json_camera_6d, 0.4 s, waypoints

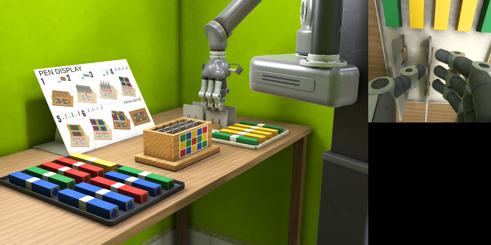R 124 -69 1669, 0 97 24, -58 20 -79, 14, tips 0 -19 176, 30 18 178, 0 17 178, -30 16 178. Base. Camera 433, 0 -97 -24
{"arm": {"position": [0.124, -0.069, 1.669], "rotation": [0.811, 0.144, -0.567, -0.585, 0.196, -0.787], "gripper": 0.014, "thumb": [0.000, -0.019, 0.176], "index": [0.030, 0.018, 0.178], "middle": [0.000, 0.017, 0.178], "ring": [-0.030, 0.016, 0.178]}, "base": [0.000, 0.000, 0.000]}

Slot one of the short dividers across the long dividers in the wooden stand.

{"arm": {"position": [0.124, -0.057, 1.673], "rotation": [0.811, 0.146, -0.566, -0.585, 0.197, -0.787], "gripper": 0.014, "thumb": [0.000, -0.020, 0.176], "index": [0.030, 0.018, 0.179], "middle": [0.000, 0.017, 0.178], "ring": [-0.030, 0.016, 0.178]}, "base": [0.000, 0.000, 0.000]}
